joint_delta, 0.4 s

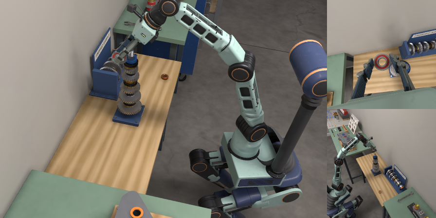R joints -16 18 -38 46 13 84 -1, 604 -90 379, 57 -13 -81, -24 -97 0, 57. Torso joints 13. Base. Camera 639 1014 1136, -15 -72 -68, -99 12 9

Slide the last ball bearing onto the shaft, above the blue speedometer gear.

R534457489527491512463491 B500500500
